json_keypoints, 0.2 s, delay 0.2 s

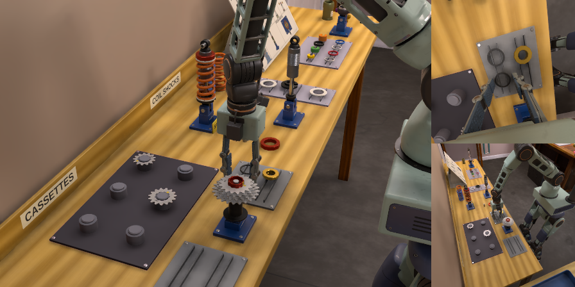R 437 -104 28, 0 -1 -100, -100 1 0, 49. Base. Camera 68 949 806, 32 -79 -53, -93 -38 0
{"arm": {"points": [436.5, -103.0, 148.0, 470.9, -103.9, 28.0, 402.2, -103.4, 28.0]}, "base": [0.0, 0.0, 0.000]}

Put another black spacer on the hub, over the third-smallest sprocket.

{"arm": {"points": [436.5, -103.0, 148.1, 464.4, -104.1, 28.1, 408.6, -103.2, 28.1]}, "base": [0.0, -0.1, 0.000]}
